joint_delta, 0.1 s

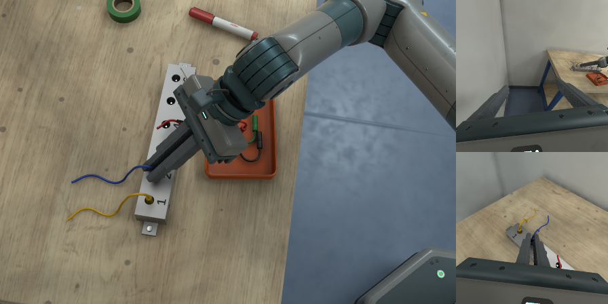R joints -43 63 65 126 -112 74 20, 450 -637 52, 69 -12 -71, -18 -98 0, 9. L joints 154 27 -145 134 164 12 169, 540 4 233, 50 -71 -50, -69 -67 27, 128. Torso joints 559. Camera 574 -310 947, -25 -29 -92, -81 59 3

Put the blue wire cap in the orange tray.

R502505510500508510501491 L500501500501500500500500
